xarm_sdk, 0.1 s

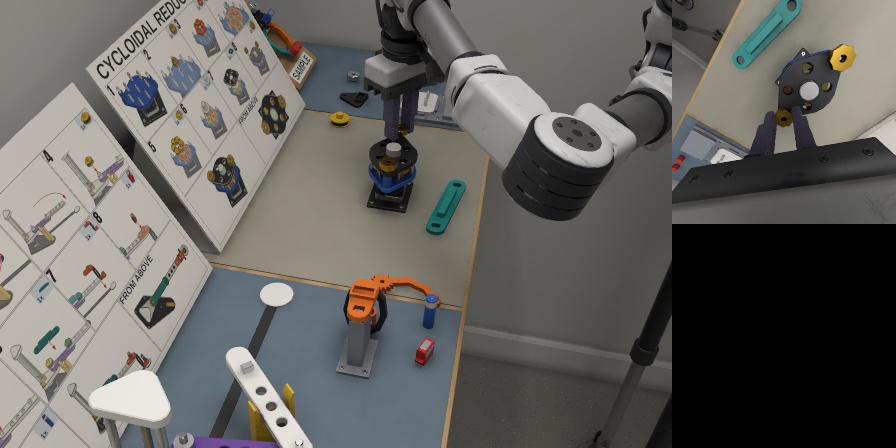R 613 59 96, -1 0 -100, 52 86 0, 23. Camera 399 1013 697, 24 -74 -63, -95 -32 2
arm.set_servo_cartesian([612.8, 59.0, 96.3, -179.8, -0.4, 148.8])
arm.set_gripper_position(176)

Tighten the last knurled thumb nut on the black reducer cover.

arm.set_servo_cartesian([613.6, 59.5, 96.3, -179.8, -0.4, 148.8])
arm.set_gripper_position(292)
